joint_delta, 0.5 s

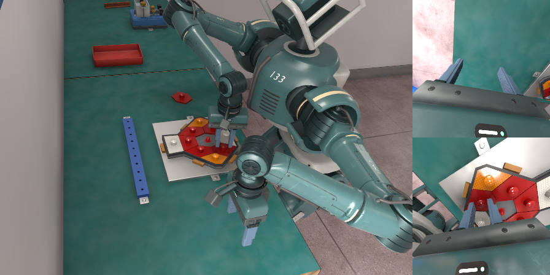R joints 114 2 -100 118 -72 71 -144, 249 56 53, 0 0 -100, 97 -25 0, 28. L joints 107 87 -89 121 -80 105 36, 330 387 110, 0 0 -100, 2 -100 0, 80. Torso joints 253. Base. Camera 588 813 762, -26 -72 -64, -96 28 8

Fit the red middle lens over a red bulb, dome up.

R547688488618533519566500 L499500499501499499500500 B500500500
